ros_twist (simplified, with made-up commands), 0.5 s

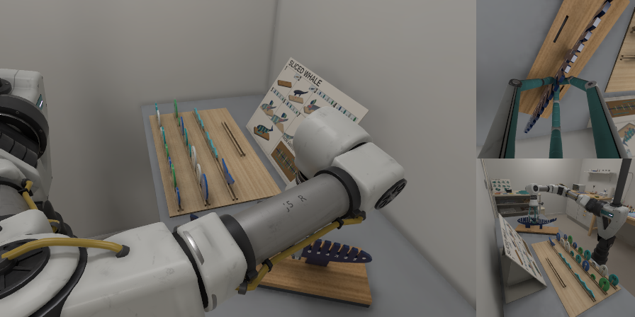R 574 -382 934, 6 17 -98, 47 87 18, 1, tips 0 -9 199, 4 4 199, -4 4 199. Base. Camera 322 -708 1429, 29 76 -59, 95 -32 5

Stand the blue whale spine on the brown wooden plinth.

twist: {linear: {x: 0.009, y: 0.017, z: -0.013}, angular: {x: -0.25, y: 0.12, z: 0.00}}
gripper: {position: 0.022}
thumb: {thumb_x: 0.000, thumb_y: 0.000, thumb_z: 0.000}
index: {index_x: 0.000, index_y: 0.000, index_z: 0.000}
middle: {middle_x: 0.000, middle_y: 0.000, middle_z: 0.000}
cmd_vel: {linear: {x: 0.000, y: 0.000}, angular: {z: 0.000}}
